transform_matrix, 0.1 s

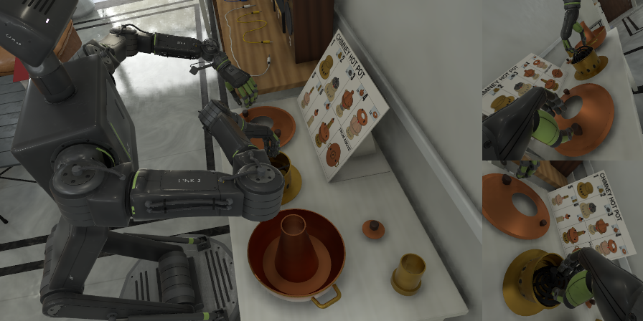R 418 15 847, 7 -28 -96, 89 44 -7, 33, tips 15 23 124, 21 71 126, 4 71 125, -13 71 121, -27 73 110. L 444 329 805, 14 -28 -95, -43 84 -32, 35, tips 15 -22 125, 21 -72 126, 4 -72 125, -12 -73 122, -28 -75 109. Base. Camera 282 -697 1623, 7 68 -73, 95 -26 -15
right matrix: -0.442 0.895 0.069 0.418 0.851 0.442 -0.284 0.015 -0.284 -0.067 -0.956 0.847; gripper: 0.033; thumb: 0.015 0.023 0.124; index: 0.021 0.071 0.126; middle: 0.004 0.071 0.125; ring: -0.013 0.071 0.121; little: -0.027 0.073 0.110
left matrix: -0.891 -0.432 0.141 0.444 -0.455 0.844 -0.285 0.329 0.004 -0.318 -0.948 0.805; gripper: 0.035; thumb: 0.015 -0.022 0.125; index: 0.021 -0.072 0.126; middle: 0.004 -0.072 0.125; ring: -0.012 -0.073 0.122; little: -0.028 -0.075 0.109
base: 0.000 0.000 0.000

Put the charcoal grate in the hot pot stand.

right matrix: -0.338 0.938 0.073 0.423 0.859 0.339 -0.384 0.024 -0.385 -0.067 -0.920 0.843; gripper: 0.034; thumb: 0.015 0.022 0.125; little: -0.027 0.074 0.110
left gripper: 0.036; thumb: 0.015 -0.021 0.125; little: -0.028 -0.074 0.109
